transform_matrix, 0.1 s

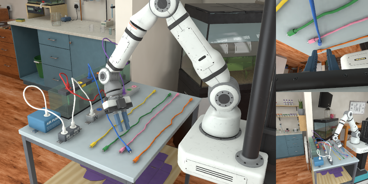R 445 186 78, -52 30 -80, -45 -89 -4, 22. Camera -60 984 671, 44 -79 -42, -87 -50 2
matrix: 0.723 -0.450 -0.524 0.445 -0.334 -0.892 0.304 0.186 -0.604 -0.045 -0.796 0.078; gripper: 0.022

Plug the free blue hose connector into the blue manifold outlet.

matrix: 0.654 -0.498 -0.569 0.427 -0.366 -0.867 0.338 0.201 -0.662 -0.012 -0.750 0.055
